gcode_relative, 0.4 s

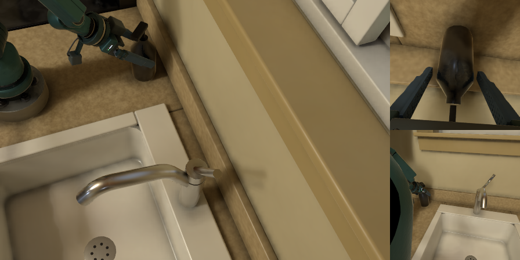R 240 209 91, 45 54 -71, -76 64 0, 80. Camera 535 -341 795, -11 49 -86, 92 39 11

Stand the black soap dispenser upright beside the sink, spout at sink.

G91 G1 X3.1 Y3.5 Z-4.0 A-0.1 B0.2 C-0.1 S33.3
